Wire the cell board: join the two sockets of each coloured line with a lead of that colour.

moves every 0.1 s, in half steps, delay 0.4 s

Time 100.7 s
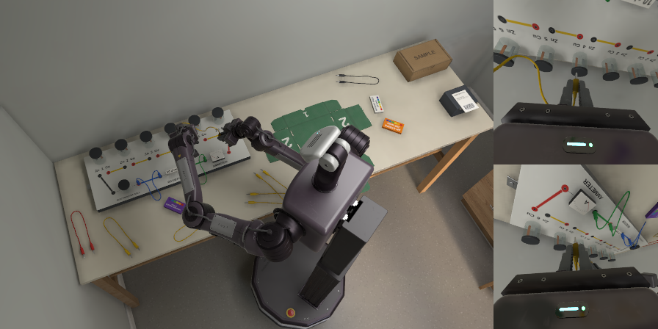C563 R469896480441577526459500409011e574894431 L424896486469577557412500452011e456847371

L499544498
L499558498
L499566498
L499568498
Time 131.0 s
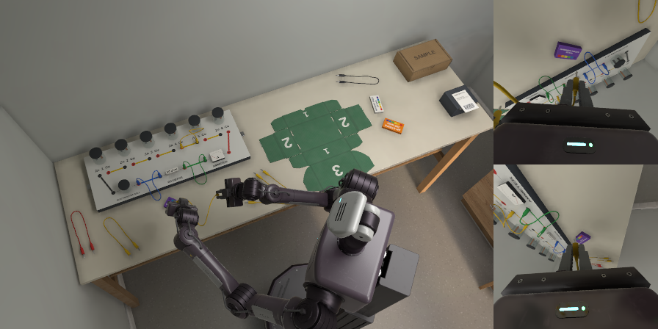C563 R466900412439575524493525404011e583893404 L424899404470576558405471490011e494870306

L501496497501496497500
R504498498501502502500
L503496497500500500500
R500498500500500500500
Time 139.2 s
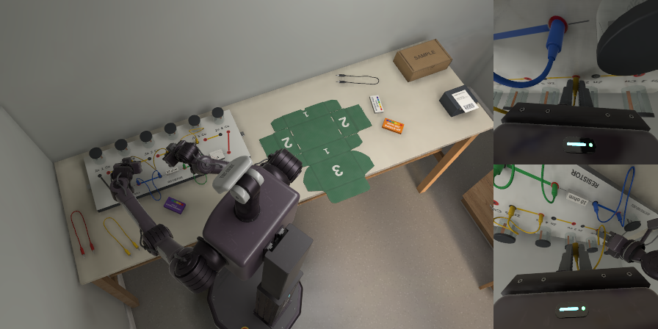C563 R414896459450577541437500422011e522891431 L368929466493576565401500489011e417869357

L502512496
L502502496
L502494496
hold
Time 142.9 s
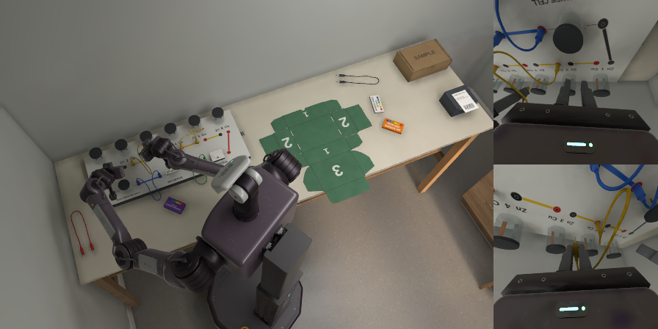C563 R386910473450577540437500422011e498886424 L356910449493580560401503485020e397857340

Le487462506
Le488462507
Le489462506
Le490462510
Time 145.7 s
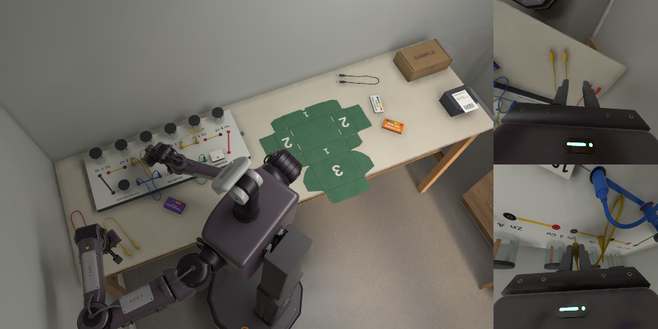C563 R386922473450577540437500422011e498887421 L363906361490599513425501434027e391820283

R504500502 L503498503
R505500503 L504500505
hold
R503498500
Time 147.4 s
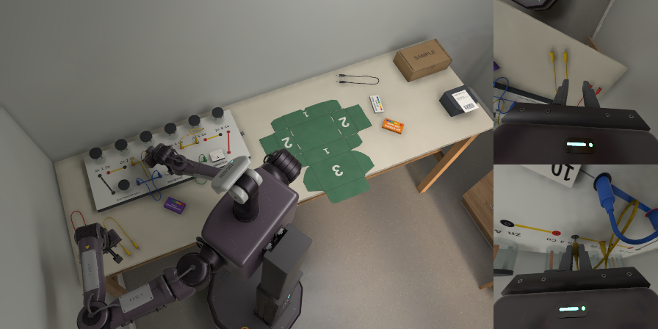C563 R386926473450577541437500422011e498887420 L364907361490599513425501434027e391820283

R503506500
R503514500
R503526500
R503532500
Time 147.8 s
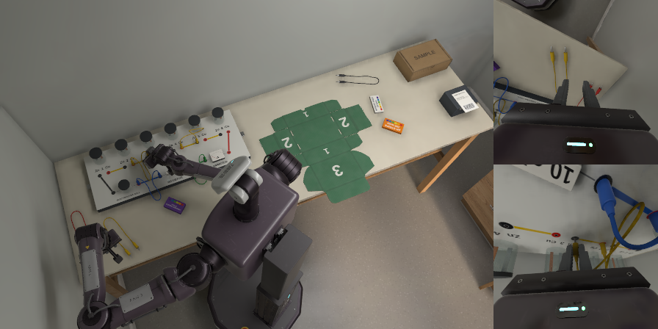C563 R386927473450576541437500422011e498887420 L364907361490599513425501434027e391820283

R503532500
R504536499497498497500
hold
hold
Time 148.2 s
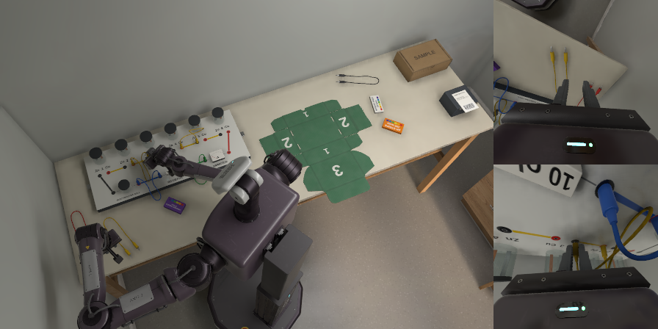C563 R386929473449575541437500423011e498887420 L364906361490599513425501434027e391820283

R504520499
R504512499
R504502499
R504494499 L503496500
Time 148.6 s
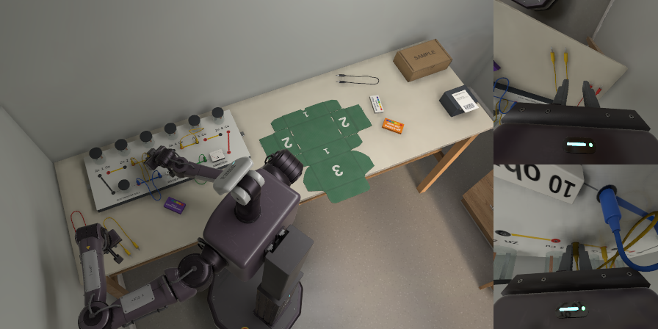C563 R386930473448575542437500422011e499887420 L364906361490599513425501434027e391820284

hold
hold
hold
R502492499
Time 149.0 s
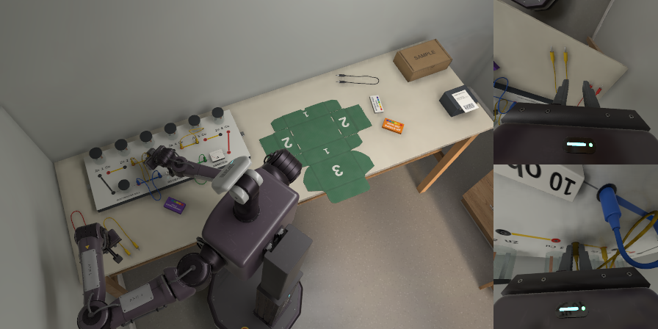C563 R386930473450576541437500422011e499888420 L363907361490599513425501434027e391821283

hold
R502494499
R502496499500500500510
R503498500500500500509
hold
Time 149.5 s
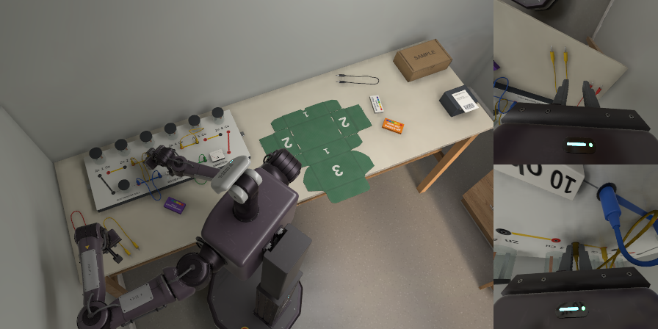C563 R386930473450577540437500422011e499887420 L363906361490599513425501434027e391820283

hold
R504500499
hold
R504498499 L504498502
R507488497 L510498510501510504500
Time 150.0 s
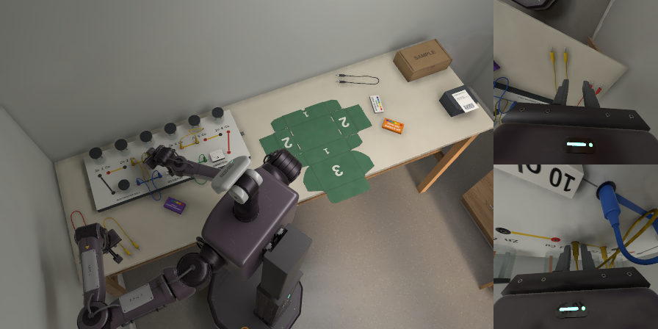C563 R385929473450577540437500422020e498887420 L363906361490599513425501434027e391820283

R513474494 L520498522501526507504
R524444485 L542498548501552514500
R532422479 L562498576503574523500
R540428486 L573496590503582529500e481498549
R549446496502498499500 L577496595501586530500e475494561
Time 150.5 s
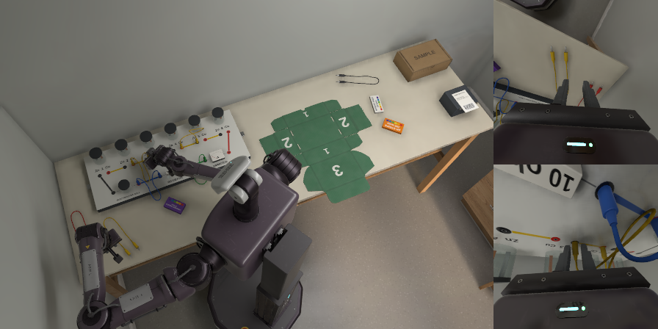C563 R386928473450577540437500422020e499887420 L364907362489598514423500437027e391821283

R560470510511484494500 L577498595498586533500e477500573
R569488518520466486507 L578500596498584535500e479502585
R575496522532448479500 L578498596498582538500e482498595
R576494523543434473500 L579498593494582541500e487492608
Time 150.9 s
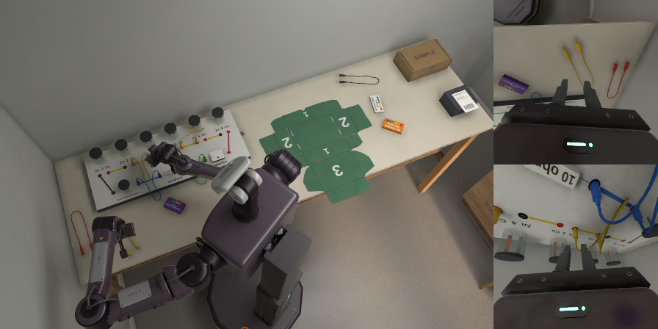C563 R392914469450577540438500422020e504890421 L376907377483596522403487482031e388821290

R577494522547428472500 L577498592493580545500
R577494522548426474500 L576498593491576546500
R575496522550426472500 L576498593489576547500
R575496522551428471500 L576498593489576550500e534486627
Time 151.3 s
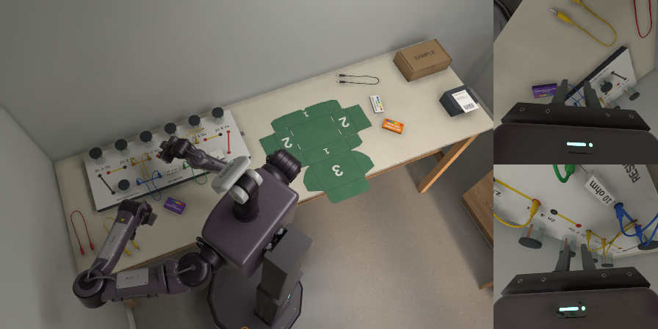C563 R408910473447575539466523409020e522894421 L395907401475590536424459551031e383819315

R573496520553428473500 L576498593487572554500e553482632
R575494519552428476500 L577498592486570555500e567482626
R576494521554430477500 L579498593484570557500e579482619
R575494519555430476500 L576498590483566558500e591484609
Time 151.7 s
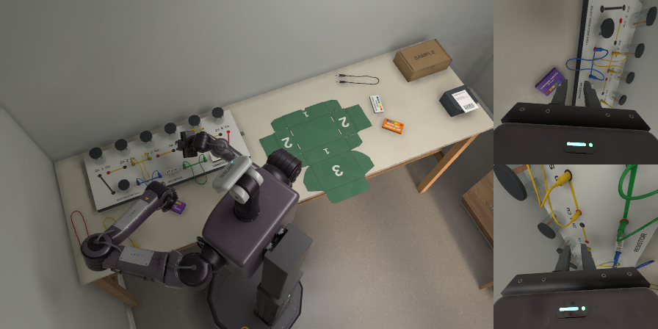C563 R425909478442573536526558423027e534895418 L411907422468583546484447584031e388818343

R575496519556430477500 L567498577483558555500e588492586
R572496519556432477500e597444543 L552496558487548547500e563510555
R571492517559432478500e593436532 L529496533493530529500e527518524
R569492518560432479500e581440517 L510498510496512511500e505516506
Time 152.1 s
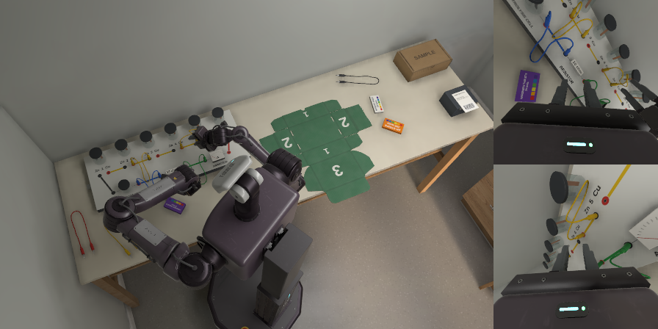C563 R440908483437571533564571469027e546892423 L426907441463575555543462582031e400814364

R562494516562434481500e569446506 L502498499500504503500e499510498
R554496513562436481500e557450503 L499500496e499504498
R535496508559440483500
R515498503553446486500
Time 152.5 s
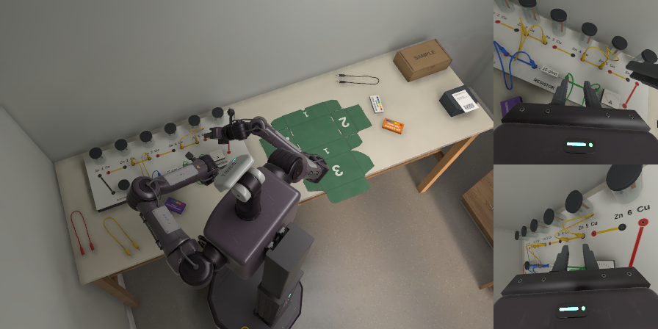C563 R459907488432568529572552546027e571876432 L438906455459567561578492562031e414816377

R504500499534466491500
R500498497516484497500
hold
R500498497502500499500
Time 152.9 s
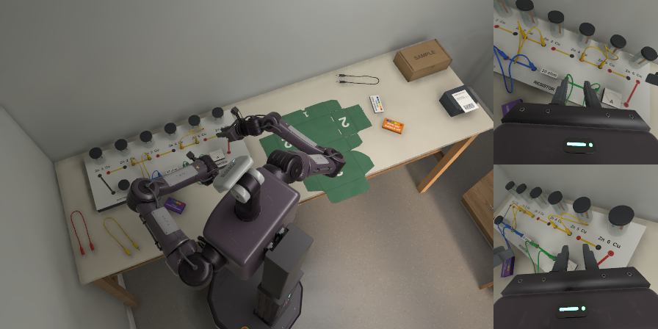C563 R468906491428565525543512590027e581867433 L438906455459567562579492561031e413817377

hold
hold
hold
hold
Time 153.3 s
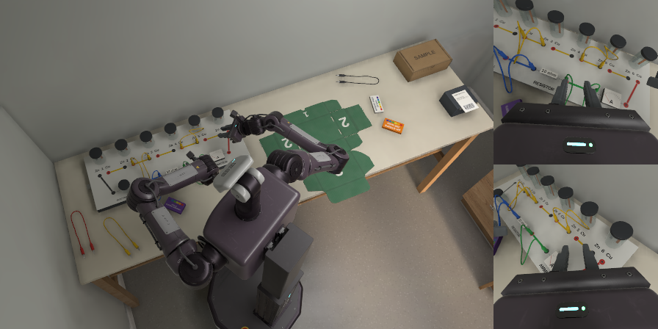C563 R468907491427564524532500595027e582865433 L437907455459567562579492561031e413817377

R499498496 L499498496
R498496494 L498498494
hold
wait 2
B498499499
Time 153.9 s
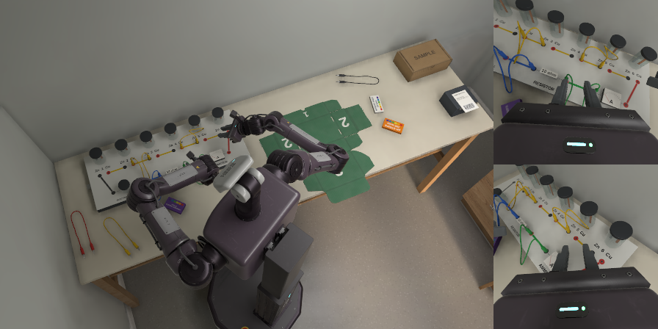C563 R468907491428564525532500595027e582866433 L437907455459567562579492561031e413816377

B489497494
R502498496 B477494486
B465492479
B455489473
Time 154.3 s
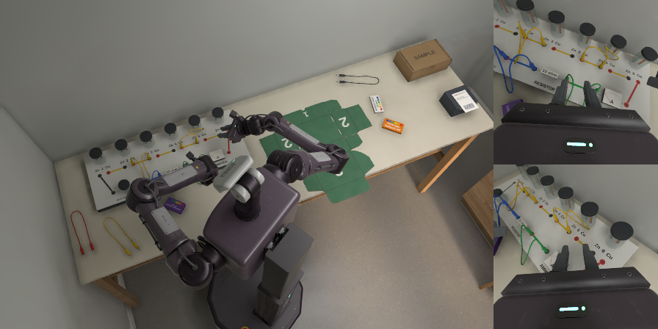C563 R468906491428564525532500595027e582866433 L437907455459567562579492561031e413816377

B446487468
B442487466
B440487465
B442486465
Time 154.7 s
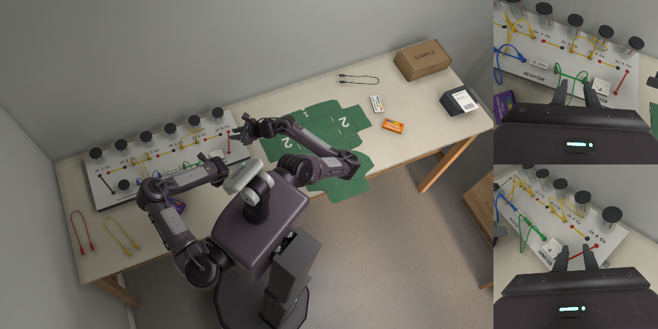C563 R490907487429565529538500592027e601865421 L457907453463567564583492556031e429817376

B446487467
B452489471
B460491476
B470493482
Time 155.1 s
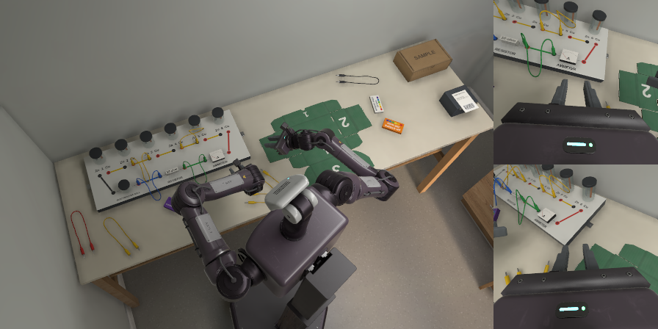C563 R529906475433564537548500588027e632866399 L493906444470567568588492547031e456816372

B483496489
hold
hold
hold
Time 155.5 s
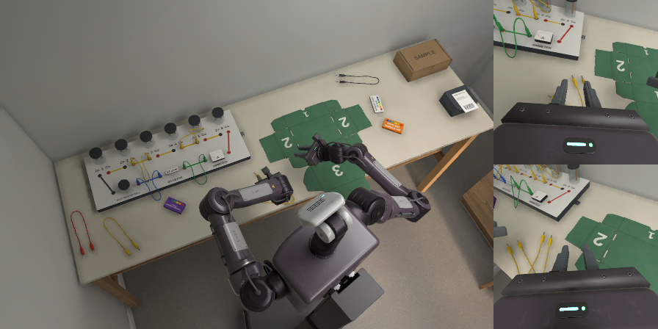C563 R554906465435564541554500584027e649866384 L516906437475567570591492540031e471816368

hold
hold
hold
hold
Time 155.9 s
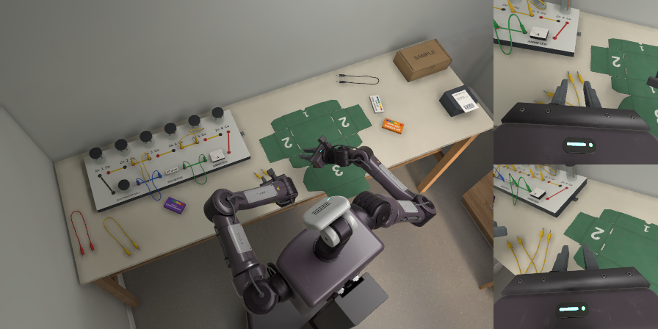C563 R557907464436565542555500584027e653866380 L518907437476567570592492539031e476816367

hold
hold
hold
L500502497501490508500e522532511
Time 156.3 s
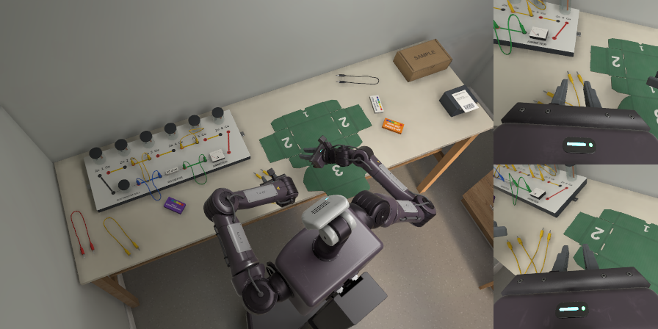C563 R558906464436564542555500584027e654866379 L519906436476567570592492539031e476816367

L502510497501484516500e538564513
L504528495501488513500e531566508
L501546496500494507500e516562499
L500560497e503562492
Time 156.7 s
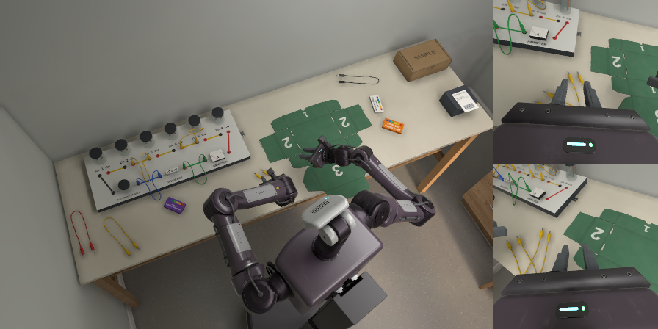C563 R557906464436564542555500584027e654866380 L518907437472566570591494542031e478819368

L498564496e497560488
L499556494e495552486
L501542496e498538489
L501524496e500522493
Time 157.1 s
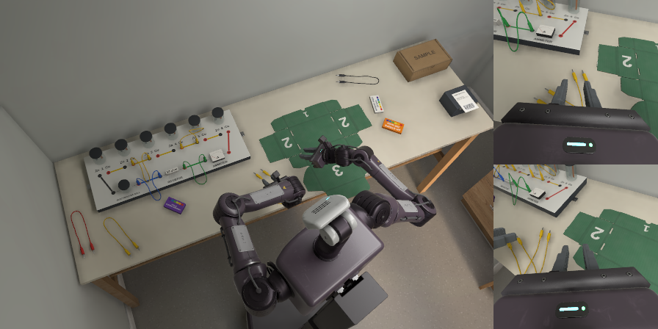C563 R558906464436564542555500584027e654865380 L519917437464564567588500547031e481834368

L501508496e499512494
hold
L500500497
hold
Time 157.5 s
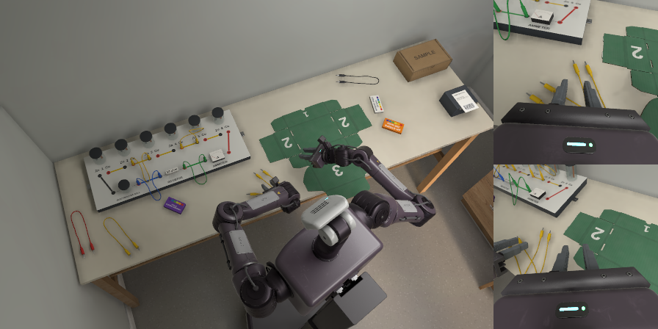C563 R558906464436564542555500584027e654866379 L519927436463564567588501547031e480843366

hold
L497500500
L492504504
L483512517
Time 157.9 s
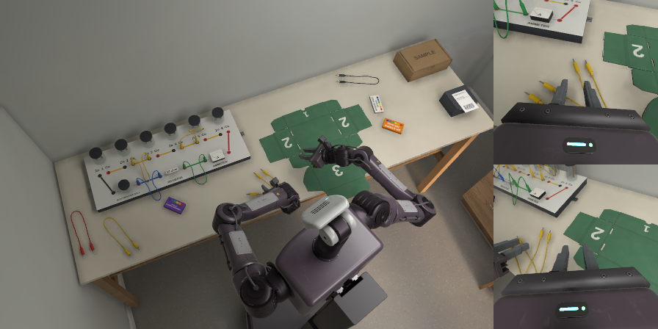C563 R558906464436564542555500584027e654866379 L519927436464564567588500547031e480843365

L475522531e503504500
L472530541e504516495
L472532544e505524494
L475528541e509526494
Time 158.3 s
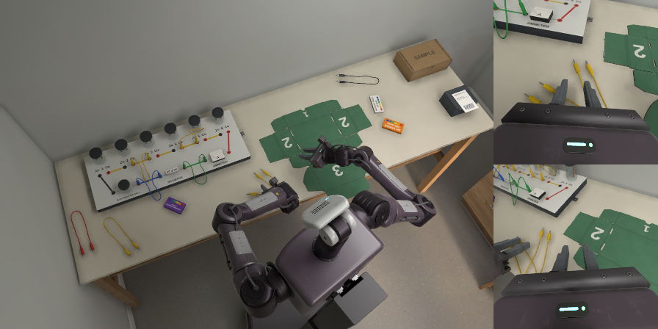C563 R558906464436564542555500584027e654866380 L517929439464564567588500547031e480842366

L481524533501500498500e509522494
L487514521e506516495
L495506506e505512496
Le503504500
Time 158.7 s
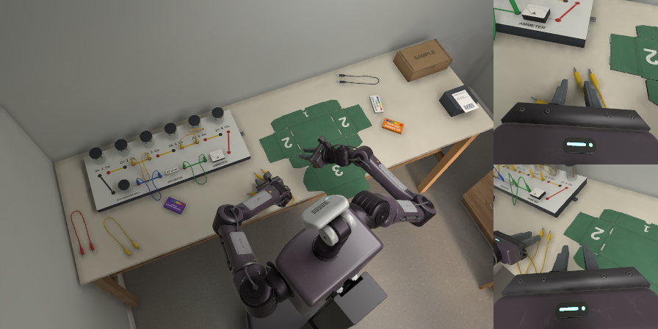C563 R557907464436564542555500584027e654866380 L511936449463564567588501547031e481847364

hold
hold
L500498497500500500469
hold
